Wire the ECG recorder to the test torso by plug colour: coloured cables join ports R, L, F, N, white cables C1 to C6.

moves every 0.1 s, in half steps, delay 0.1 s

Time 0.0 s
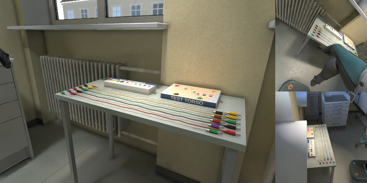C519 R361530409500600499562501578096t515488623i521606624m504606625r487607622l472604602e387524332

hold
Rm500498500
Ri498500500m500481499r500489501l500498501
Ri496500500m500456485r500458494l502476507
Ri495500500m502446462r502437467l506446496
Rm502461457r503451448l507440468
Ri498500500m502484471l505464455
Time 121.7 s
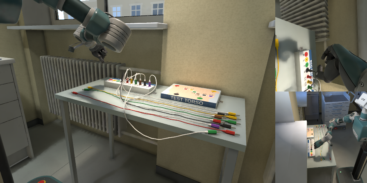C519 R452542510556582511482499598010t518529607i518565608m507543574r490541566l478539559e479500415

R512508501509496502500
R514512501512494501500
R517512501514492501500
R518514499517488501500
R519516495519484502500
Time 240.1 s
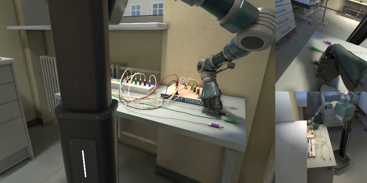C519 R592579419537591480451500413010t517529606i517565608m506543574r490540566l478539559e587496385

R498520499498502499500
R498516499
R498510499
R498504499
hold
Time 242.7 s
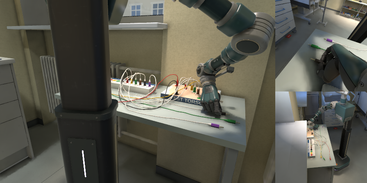C519 R592582419537591479450500413001t518535605i519557607m506544563r490542556l478541551e586498385

R494462511513510513500r500501499
R497454518521516521500
R497452523530524530500t500508497i501491497
R498450529540532540500t501510496i502490496
R500452533546536548500t501512495i502488494
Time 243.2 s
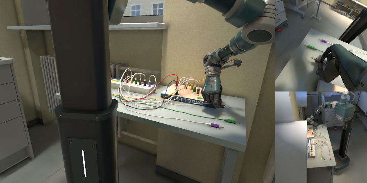C519 R590573424519598491439505421001t518535606i518557608m506545562r490543556l478542551e592484380

R499456537550538550500t501514492i503486491e518426463
R500460540554540548500t502515491i504485490e509450464
R499466544556540545500t502517489i504483488e495488451
R501472548560540540500t502518489i504482487e479532439
R500480553563542533500e463570429
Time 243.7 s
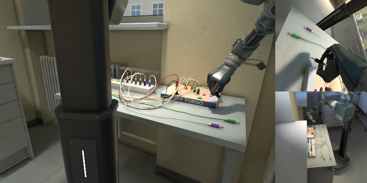C519 R589563437483592535415505448000t518536606i518557608m506545562r490543556l478542551e593476369

R499486557563542526500
R495492562564542521500
R495498566561542519500
R494506564553538516500
R494510558544532511500
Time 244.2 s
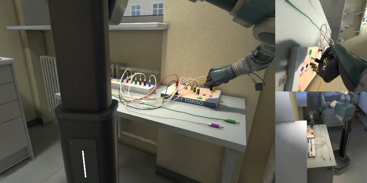C519 R589559454489556582401504484000t518536606i519557609m506545562r490543556l478542551e579498357

R495516546532522507500
R493516535521514506500
R496512522510508503500
R496508512504506501500
R498504503
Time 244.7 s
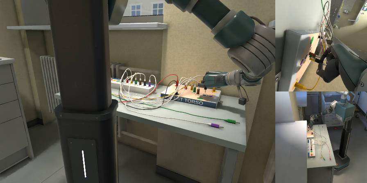C519 R589562463500538593400500500000t518536606i519557609m506545562r490543556l478542551e572509359

hold
hold
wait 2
R497504498508500496500
R496510499515500494500
R496514499514500495500
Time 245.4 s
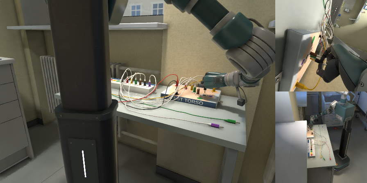C519 R589563464501534594400502501000t518536606i519557608m506545562r490543556l478542551e570511359

R497512500510500497500
R497514498
R497512498
R497508498
R498506496
